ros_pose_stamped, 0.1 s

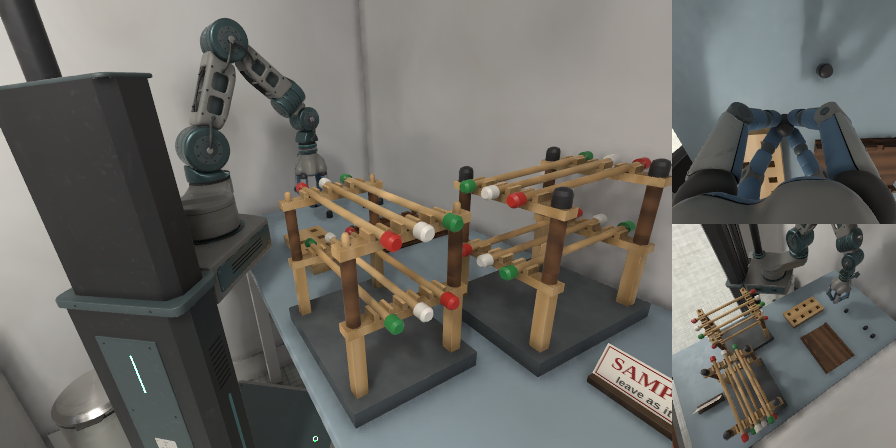R 446 -127 93, 0 0 -100, -17 -99 0, 16, tips 0 -18 156, 20 0 156, 0 17 157, -15 0 157. Base. Camera -566 -477 431, 89 25 -37, 23 -97 -10
pose: {position: {x: 0.4463, y: -0.1265, z: 0.0933}, orientation: {x: -0.996, y: 0.086, z: 0.000, w: 0.001}}
gripper: {position: 0.0159}
thumb: {thumb_x: 0.0000, thumb_y: -0.0181, thumb_z: 0.1556}
index: {index_x: 0.0197, index_y: 0.0000, index_z: 0.1565}
middle: {middle_x: 0.0000, middle_y: 0.0168, middle_z: 0.1565}
ring: {ring_x: -0.0152, ring_y: 0.0000, ring_z: 0.1569}
base: {forward: 0.0000, left: 0.0000, turn_left: 0.000}

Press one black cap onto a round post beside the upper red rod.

pose: {position: {x: 0.4125, y: -0.1633, z: 0.1182}, orientation: {x: -0.997, y: 0.081, z: 0.000, w: 0.001}}
gripper: {position: 0.0013}
thumb: {thumb_x: 0.0000, thumb_y: 0.0011, thumb_z: 0.1446}
index: {index_x: -0.0117, index_y: 0.0000, index_z: 0.1368}
middle: {middle_x: 0.0000, middle_y: -0.0138, middle_z: 0.1367}
ring: {ring_x: 0.0162, ring_y: 0.0000, ring_z: 0.1354}
base: {forward: 0.0003, left: 0.0000, turn_left: 0.000}
